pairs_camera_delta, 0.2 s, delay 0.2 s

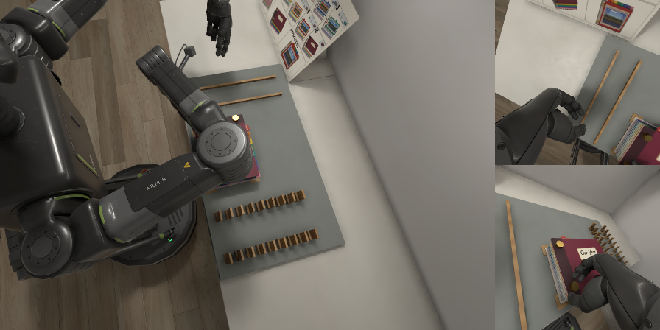R -141 -129 784, -10 32 94, 83 54 -10, 28, tips 14 25 125, 23 67 125, 6 68 126, -10 41 61, -22 40 55. L -87 -356 796, -21 90 39, -9 38 -92, 15, tips 15 -32 125, 24 -62 126, 6 -62 126, -10 -41 66, -21 -40 59. Base. Camera 1592, 9 -32 -94

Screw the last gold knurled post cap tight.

R: position x=+0 y=+1 z=+0 rotation rx=+2.8 ry=-9.9 rz=-29.0 grip=+1 thumb thumb_x=+0 thumb_y=+0 thumb_z=+0 index index_x=+0 index_y=+0 index_z=+0 middle middle_x=+0 middle_y=+0 middle_z=+0 ring ring_x=+0 ring_y=+0 ring_z=+4 little little_x=+1 little_y=-1 little_z=+4 | L: position x=+0 y=+0 z=+0 rotation rx=+0.1 ry=+0.0 rz=+0.0 grip=-1 thumb thumb_x=+0 thumb_y=+0 thumb_z=+0 index index_x=+0 index_y=+1 index_z=+0 middle middle_x=+0 middle_y=+0 middle_z=+0 ring ring_x=+0 ring_y=+0 ring_z=-1 little little_x=+0 little_y=+0 little_z=-1 | base forward=+0 left=+0 turn_left=+0.0
